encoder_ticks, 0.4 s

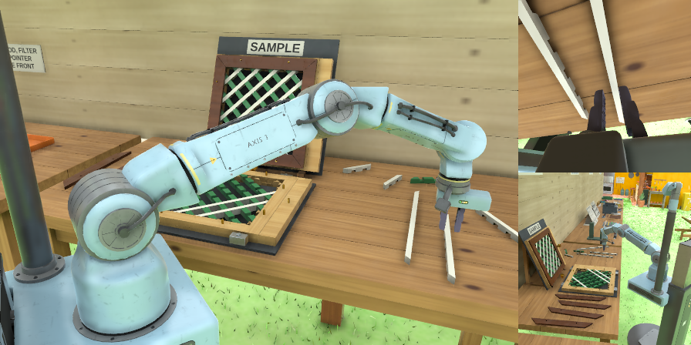R joints -1 68 -22 47 -1 80 -79, 756 -82 61, 0 -1 -100, 64 -77 1, 19. Torso joints 516. Base. Camera -24 -606 524, 45 81 -37, 87 -49 0
2035,2826,1795,2584,2041,2953,1154,19,516,0,0,2048

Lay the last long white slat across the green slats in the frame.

2043,2849,1799,2559,2041,2956,1151,19,516,0,0,2048
